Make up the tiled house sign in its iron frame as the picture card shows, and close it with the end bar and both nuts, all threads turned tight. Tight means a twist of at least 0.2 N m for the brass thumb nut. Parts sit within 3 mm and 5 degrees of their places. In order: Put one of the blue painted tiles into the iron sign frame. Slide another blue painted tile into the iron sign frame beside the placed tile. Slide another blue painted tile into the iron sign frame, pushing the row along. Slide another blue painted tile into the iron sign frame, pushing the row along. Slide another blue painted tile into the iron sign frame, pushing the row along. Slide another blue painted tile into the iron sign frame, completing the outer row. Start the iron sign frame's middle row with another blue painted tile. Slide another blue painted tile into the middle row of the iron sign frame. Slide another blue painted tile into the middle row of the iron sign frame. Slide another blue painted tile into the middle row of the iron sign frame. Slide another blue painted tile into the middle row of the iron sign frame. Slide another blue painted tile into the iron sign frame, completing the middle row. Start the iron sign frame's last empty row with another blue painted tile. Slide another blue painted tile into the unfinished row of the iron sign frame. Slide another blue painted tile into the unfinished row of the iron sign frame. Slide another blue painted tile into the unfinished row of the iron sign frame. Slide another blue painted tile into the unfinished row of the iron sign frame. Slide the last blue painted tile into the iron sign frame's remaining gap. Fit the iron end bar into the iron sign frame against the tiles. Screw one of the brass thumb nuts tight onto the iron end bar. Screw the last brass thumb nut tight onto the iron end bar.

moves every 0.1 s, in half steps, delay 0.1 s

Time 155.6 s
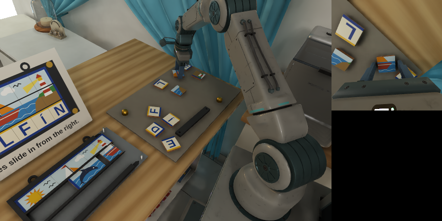C544 R528654470500600500483500599062e547551396

R500500500
hold
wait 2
R500484500500500500490
R498466496
R489452474500504500500
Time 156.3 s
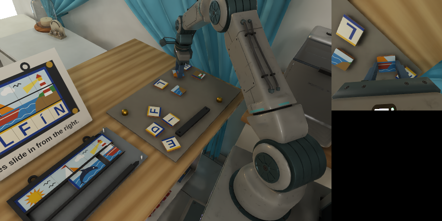C544 R528653470500600500483500599049e547551396

R476452447500506500500
R459464413500512500500e474436435
R448480388500518500500
R442494374500526500500
R442498372498532500500
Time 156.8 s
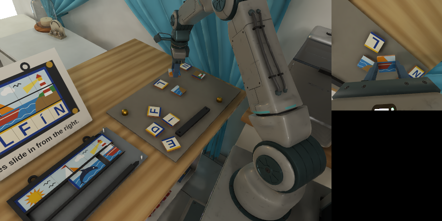C544 R519643449499600501494499600049e541534378

R444500372498534500500
R442498372498534500500
R442498374500536500500
R442500374500536500500
R442502374498534500500
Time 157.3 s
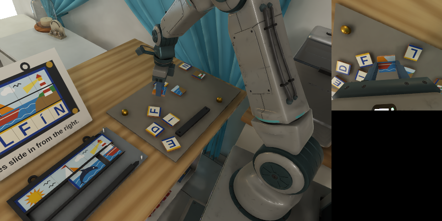C544 R505643419500600501522499597049e536525362

R442504372498534500500
R442512376498534500500
R444518380500532500500e470498433
R453522398500526500500e470502443
R463522417498518500500e475504457
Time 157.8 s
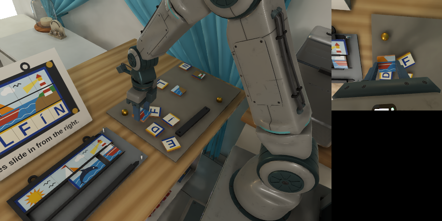C544 R491646387500600501551499586049e529521343

R476516445498510500500
R485510468
R493504484
R498500496500500502500
R500500500
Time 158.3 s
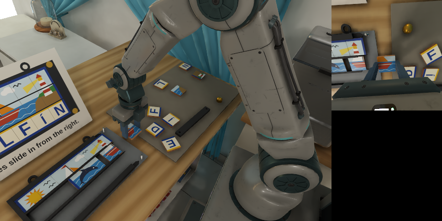C544 R485649373500600500558500581049e525522336

hold
R500500500
hold
hold
R494508494
R488516486
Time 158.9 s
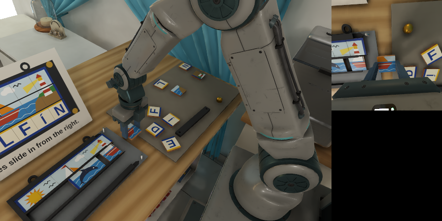C544 R484650373500600500558500581049e525522336

R483524477
R481526471
R479520469
R477510467
R473504463
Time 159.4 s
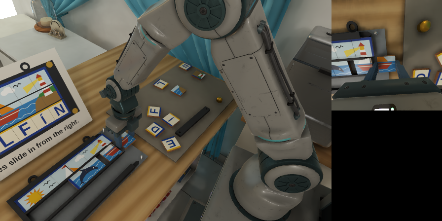C544 R480655367500600500558500581049e521525335

R469504457500500500510
R465504453500500500508
R465502453
R473498463
R483500477
